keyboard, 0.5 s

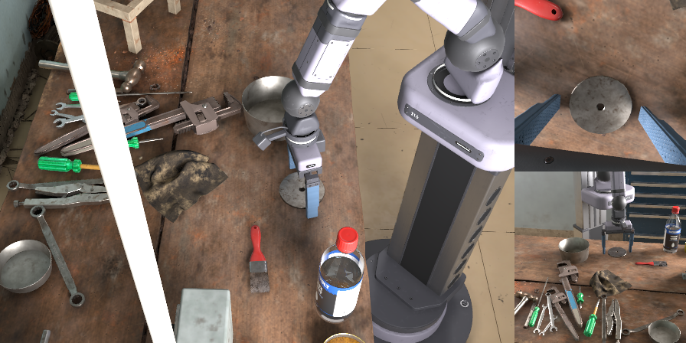R 96 1091 850, 7 100 2, -23 0 97, 128. Camera 1104, 0 77 63, 100 0 0

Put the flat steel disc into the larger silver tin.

> r2 x44
